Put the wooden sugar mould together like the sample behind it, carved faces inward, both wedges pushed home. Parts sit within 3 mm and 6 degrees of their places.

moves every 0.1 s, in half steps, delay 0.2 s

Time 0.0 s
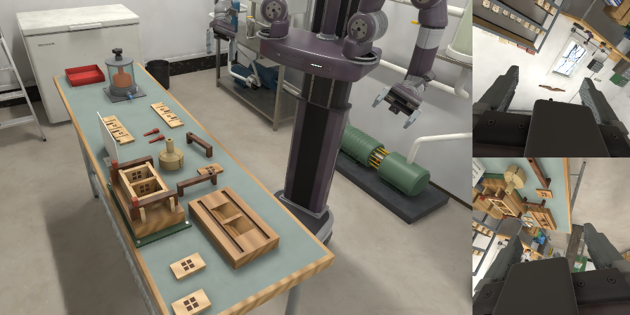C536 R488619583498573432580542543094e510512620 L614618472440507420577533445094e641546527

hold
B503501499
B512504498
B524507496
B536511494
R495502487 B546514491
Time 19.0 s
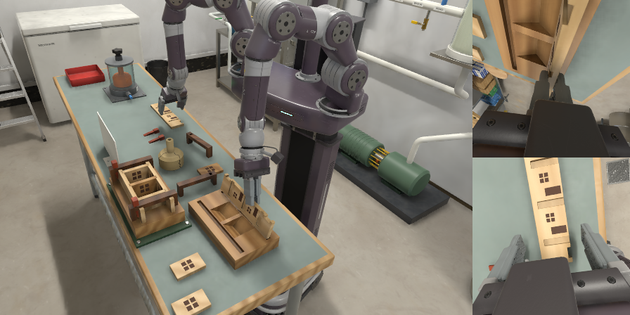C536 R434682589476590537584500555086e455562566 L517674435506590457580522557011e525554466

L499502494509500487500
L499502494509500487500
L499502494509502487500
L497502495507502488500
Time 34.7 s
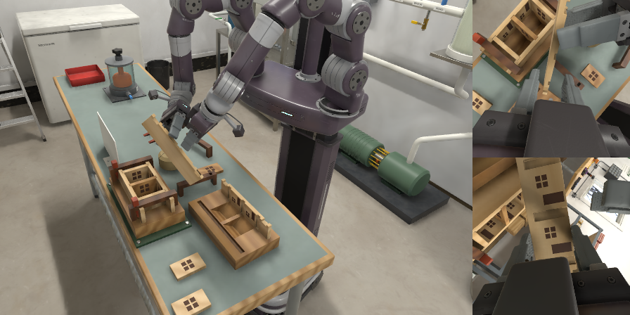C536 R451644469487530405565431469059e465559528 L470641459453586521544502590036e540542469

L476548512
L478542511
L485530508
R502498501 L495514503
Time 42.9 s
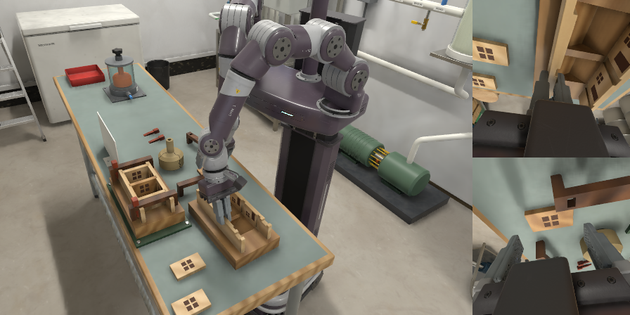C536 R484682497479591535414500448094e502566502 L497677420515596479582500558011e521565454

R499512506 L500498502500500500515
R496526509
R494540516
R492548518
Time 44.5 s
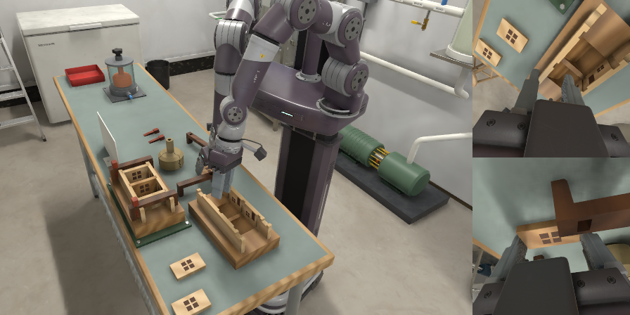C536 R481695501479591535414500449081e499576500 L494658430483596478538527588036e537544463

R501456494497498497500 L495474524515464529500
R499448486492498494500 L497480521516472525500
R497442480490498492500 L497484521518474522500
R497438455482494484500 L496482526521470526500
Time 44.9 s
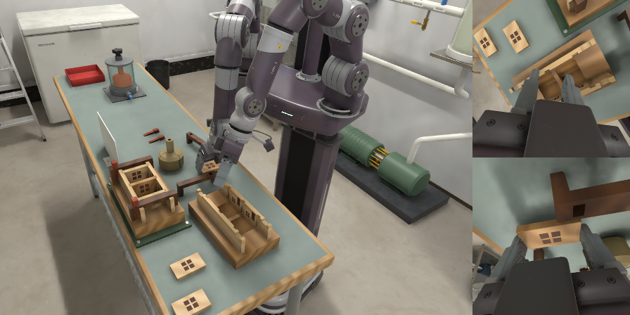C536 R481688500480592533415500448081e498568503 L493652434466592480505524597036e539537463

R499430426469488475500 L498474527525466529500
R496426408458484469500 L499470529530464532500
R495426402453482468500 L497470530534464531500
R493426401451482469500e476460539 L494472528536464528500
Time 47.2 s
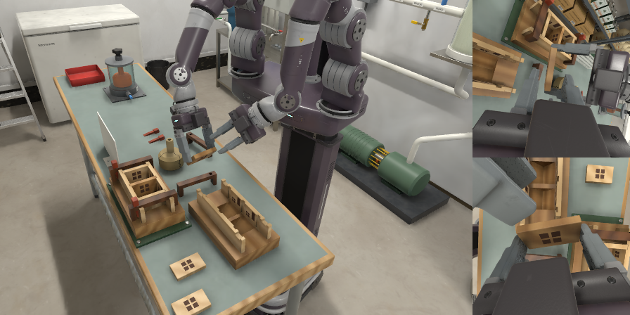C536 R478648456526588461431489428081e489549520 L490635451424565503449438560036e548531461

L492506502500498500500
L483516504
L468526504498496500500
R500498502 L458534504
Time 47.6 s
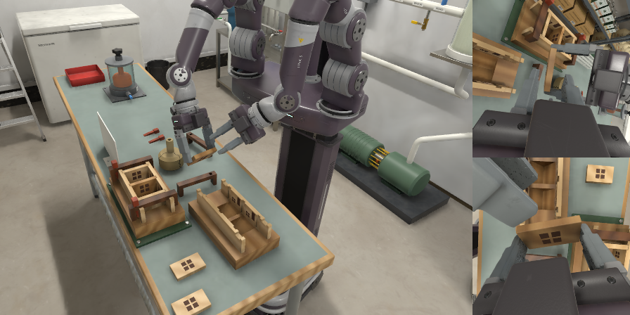C536 R478648456526588461431489428081e489549520 L489636451424565502448438559036e546532461

L462532503
L472524503
L486512501
hold
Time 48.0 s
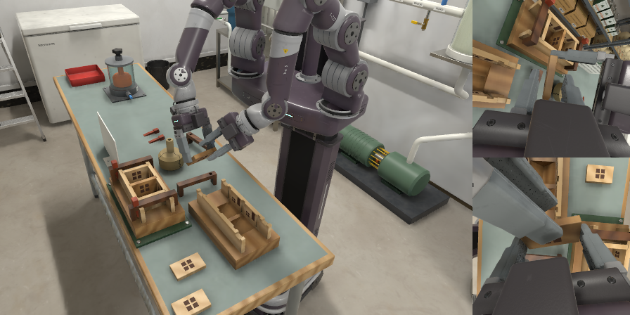C536 R478648456526588461431489428081e489549520 L481642451424565501448438559036e537538460

hold
L502498501500500500464
hold
hold
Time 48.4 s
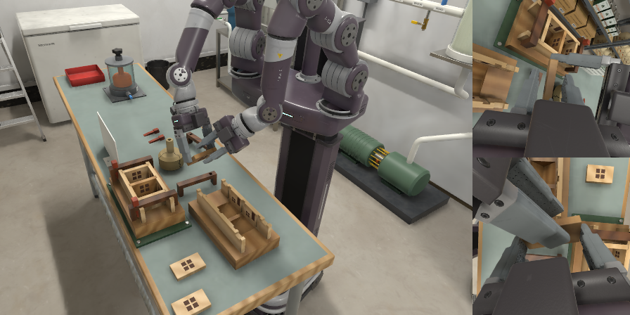C536 R478648456526588461431489428081e489549520 L479643451424565500448438559031e537539460

hold
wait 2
R502498501500500500512
hold
hold
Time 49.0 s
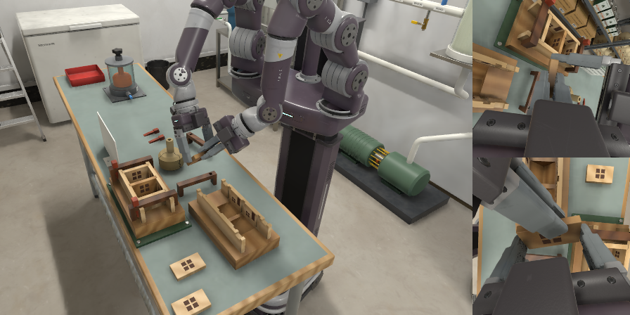C536 R478648456526588461431489428081e489549520 L479644451424565500448438559011e537539460

hold
R501496504
R498488507
R495476512
R490460517
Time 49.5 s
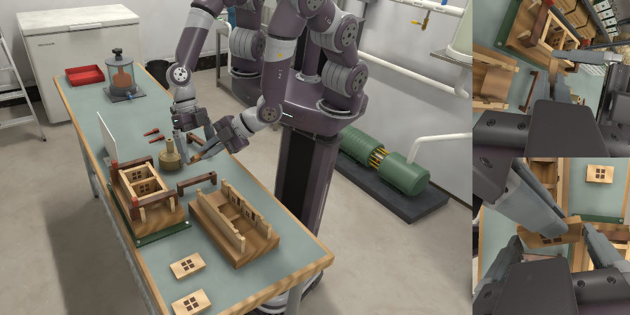C536 R478647456526588461431489428093e490549520 L479644451424565501448438559011e537539460

R489446521 L506500499
R488438519 L514502490495502495500
R492442516 L527506475491504490500
R496458509500500500500e503472512 L546512452485508481500e513496493
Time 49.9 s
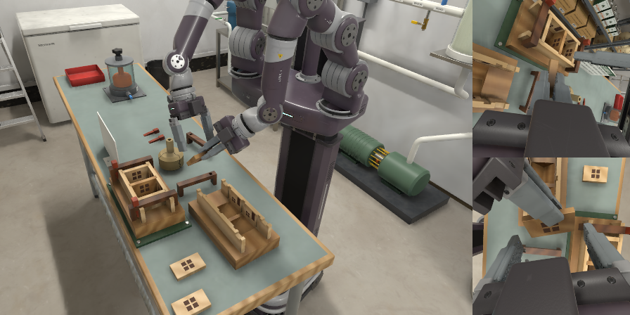C536 R476637460526588461431489428093e491543526 L481644450425566500447440560011e537539459

R499474504 L563520436479514474500e533492476
L574522423476516469500e539492472
L574532424476516469500
L558548441481514474500
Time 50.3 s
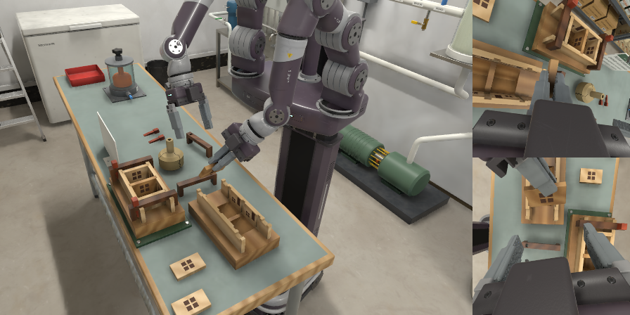C536 R475631461526588461431489429093e492539528 L492648438437577497444457571011e544537454

L539558464488508482500
L519550485
L505532497497500497500
L502514501
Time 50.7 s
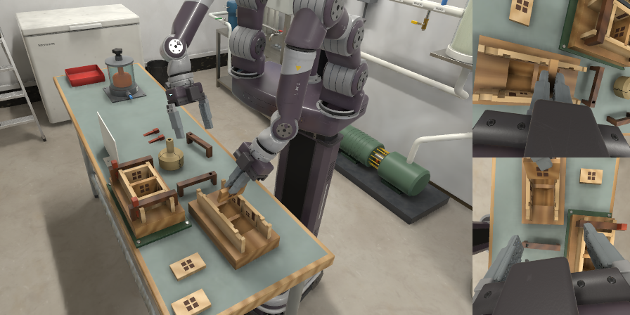C536 R475631461526588461431489428093e492539528 L501659429447585493445472578011e544543447

hold
hold
hold
L500500502
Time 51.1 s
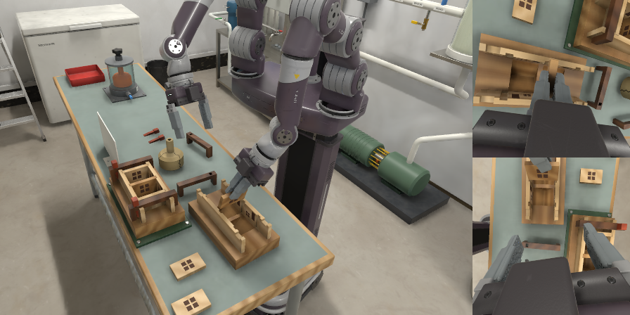C536 R475631461526588461431489428093e492539528 L501661429448585493445472579011e543545446

L500504502
L502508501
L502510501
L502508500
L502504501
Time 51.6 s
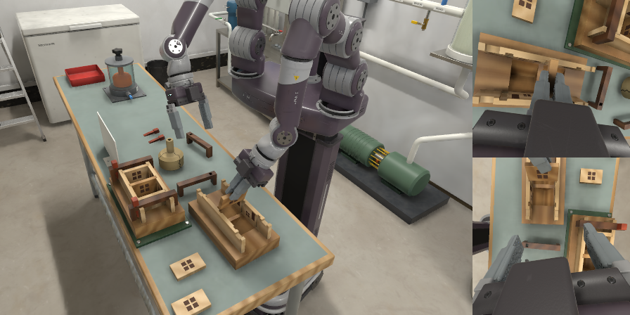C536 R475631461526588461431489428093e492539528 L501662429448585493444472578011e542546445

L503502503
L505502503
L505502503500502500500
L502504501
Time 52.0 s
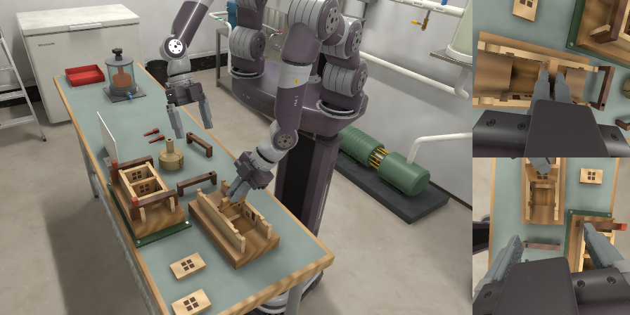C536 R475631461526588461431489428093e492539528 L501663429448585493445472579011e542547444

L500504500499500496500
L502502500497500495500
L500500500492500494500
L499502502489500490500
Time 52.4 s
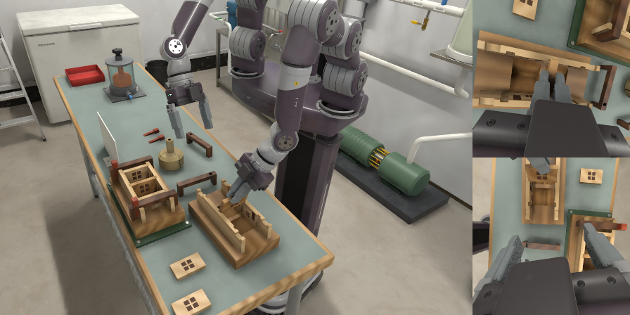C536 R475631461526588461431489428093e492539528 L502664428449586493445474579011e541547445

L497502505487502489500
L497502505487502489500
L497504505487500489500
L498506507487500491500
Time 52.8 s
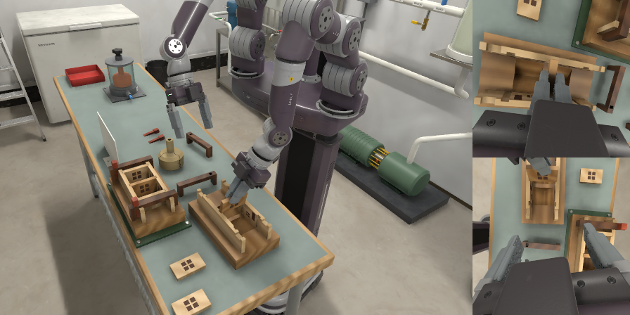C536 R475631461526588461431489428093e492539528 L501665429455588486444484581011e538547449

L498506507488500493500
L498506507488500493500
L498506507490500492500
L501508506
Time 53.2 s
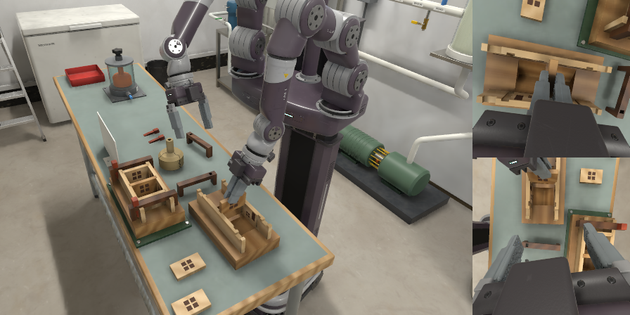C536 R475631461526588461431489428093e492539528 L500667430462590477443497582011e535548454

L501508504
L500510502
L500510502
L500510502
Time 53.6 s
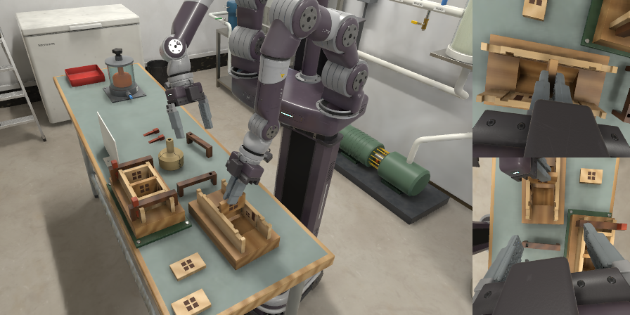C536 R475631461526588461431489428093e492539528 L500669430464590475442500582011e533550455

L500510502
L501510504
L501510504
L500510502500500500500
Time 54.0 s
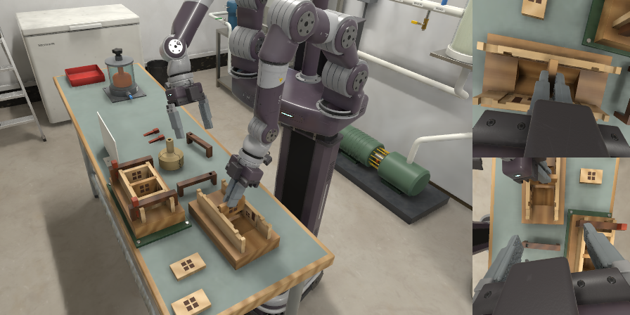C536 R475631461526588461431489428093e492539528 L500671430464590475443500582011e532552454

L500510502
L500510502
L500510502
L500510502
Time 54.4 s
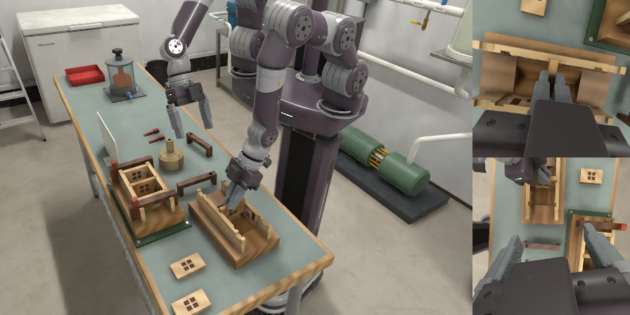C536 R475631461526588461431489428093e492539528 L500674430464590475443500582011e530554453

L500510502
L501508504
hold
hold
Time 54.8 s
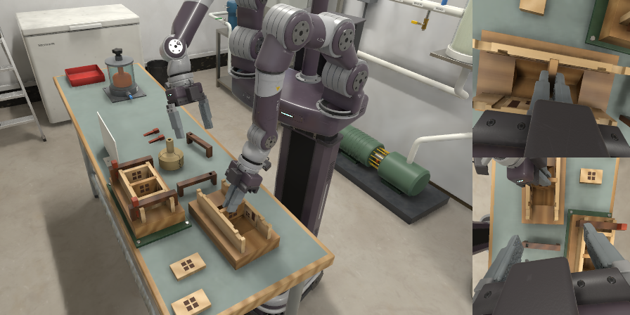C536 R475631461526588461431489428093e492539528 L500676430464590474442500582011e530556452

L500498502500500500500
hold
hold
hold
hold
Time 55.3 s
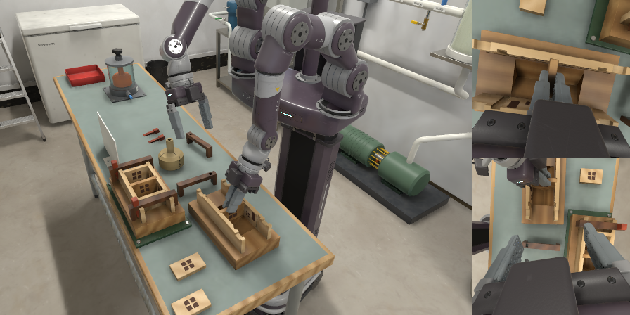C536 R475631461526588461431489428093e492539528 L500676430464590474442501582011e529556453

R508496498499506496460 L500498502500500500515
R515494494500514492460
R526492488501528485460 L503488503
R536490479502538481500 L507476502
R543488475500546475500 L506452492
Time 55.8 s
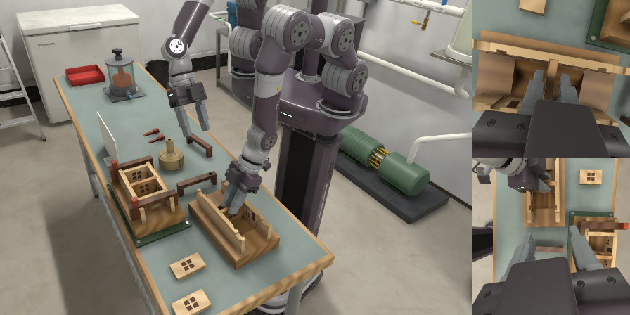C536 R477630459527587458423493436036e493539528 L500675431464590474442501582026e530555453

R547486472501550471500 L504436474500502502500
R549486472501550469500e513486495 L499442443499502504500e527470500
R549486472500550467500 L492458414499502504540
R543490473501546469500 L485474397499502504540
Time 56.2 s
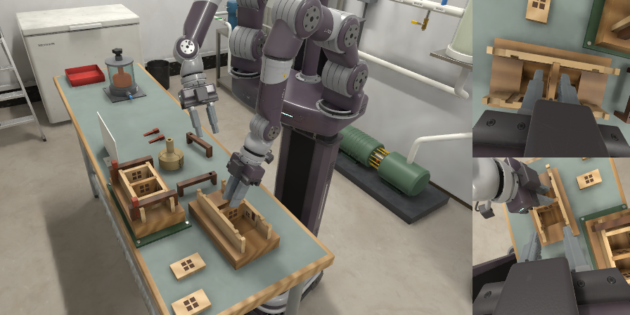C536 R488628453528581448405514471036e497537528 L500663423462589474443500582031e537547453

R538490477501540471500 L487488394497502505526
R531490484501528477500 L485502395495504505500
R520492491501518485500 L486514398495504505500
R510496498498508492500 L487532404495502505500
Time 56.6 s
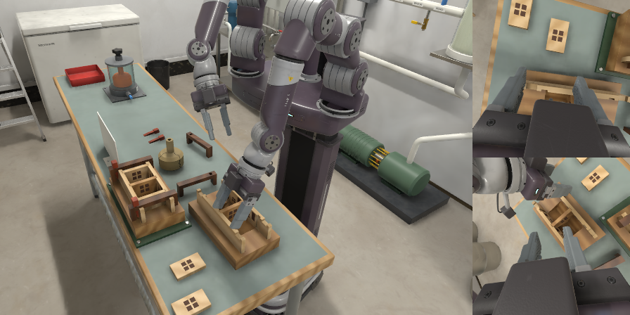C536 R495626448528577442405531494036e499536528 L497662403459587474445499584072e540549442

L487546411495502505500
R500498502 L488556425497502505500
L489558439497502505500
L492544459
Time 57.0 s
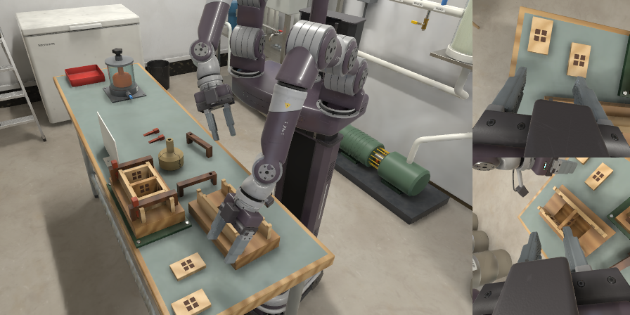C536 R496626448529575441406534498036e500536528 L495671384456586473447500585072e540562430

L496528476
L498512492
L498502500
hold
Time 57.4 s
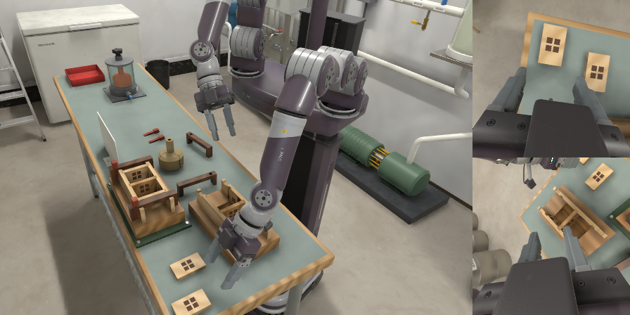C536 R496626448529575441406534498036e500536528 L494678377455585472447500585072e540571426

hold
hold
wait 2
L501500504
hold
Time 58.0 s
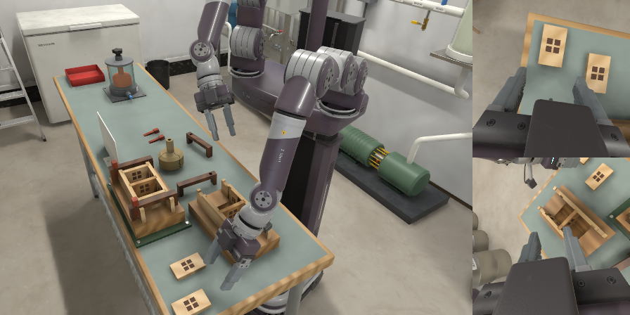C536 R496626448529575441406534498036e500536528 L494678377455585472447500585072e540571426

hold
hold
L496506501
L489516497
L481534488
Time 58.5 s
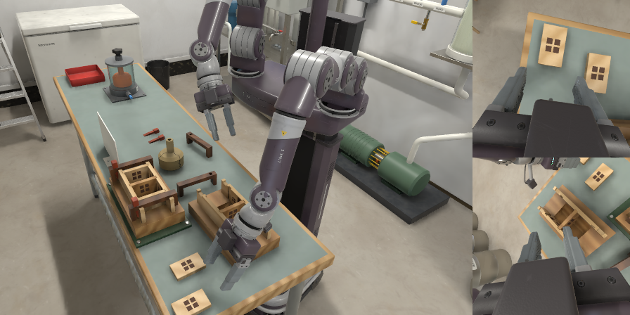C536 R496626448529575441406534498036e500536528 L493680377455585472447500585072e540572426

L473548482
L473550482
L476544485498498500500
L483532490
